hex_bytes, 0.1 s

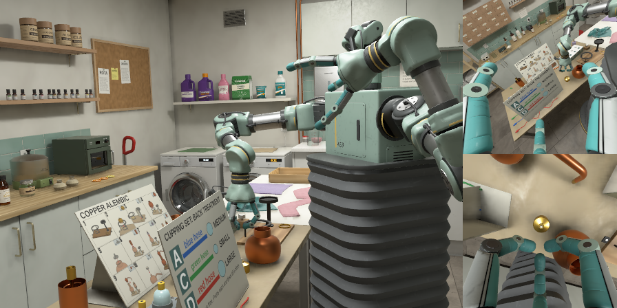R 11 424 1432, -4 100 -2, 50 4 86, 16, tips 0 -16 133, 14 8 133, -14 8 133. L 191 0 1045, -66 40 63, 64 -14 75, 142, tips 0 82 147, 71 -41 147, -71 -41 147. Base. Camera 569, -1 13 99, 100 4 0

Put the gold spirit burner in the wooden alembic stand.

7FD80089B7DD7EC801E2A800800800800800800800800800800800800800800800000800800800800800800800800800800800800
